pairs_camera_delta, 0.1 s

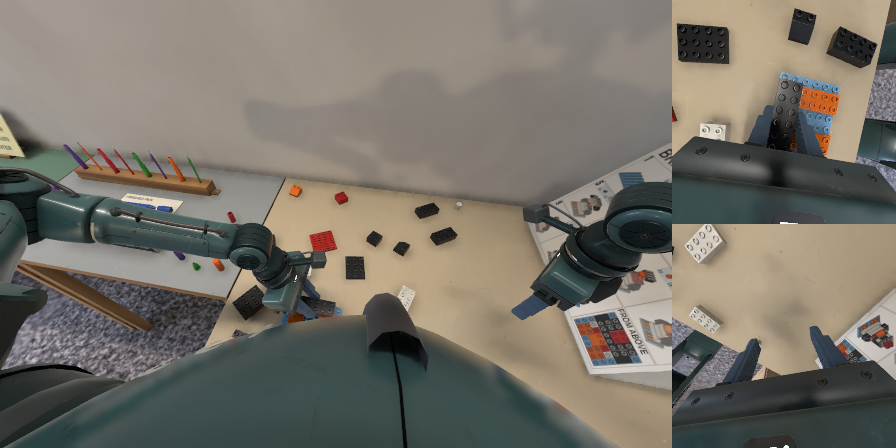R 339 126 431, 0 64 77, 77 -49 40, 70. L -53 174 542, 41 66 63, -20 74 -64, 31. Base. Head 10 50. Camera 561, 0 -64 -76

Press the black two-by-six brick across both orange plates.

R: position x=+0 y=-1 z=-1 | L: position x=-1 y=+3 z=+2 rotation rx=-0.2 ry=-0.3 rz=+0.3 grip=-30 | base forward=+0 left=+0 turn_left=+0.0
